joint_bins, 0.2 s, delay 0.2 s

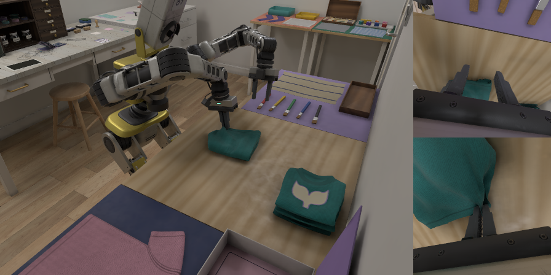R joints 120 -10 -108 104 -78 64 9, 310 112 23, 21 3 -98, -96 -16 -21, 4. L joints 138 79 -123 122 -69 81 138, 362 280 102, 14 -28 -95, 99 14 10, 48. Torso joints 239. Base. Camera 909 -738 660, -53 64 -56, 77 64 1

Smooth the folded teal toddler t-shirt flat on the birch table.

129 128 128 128 128 128 128 103 128 128 128 128 128 128 128 110 128 128 128 128
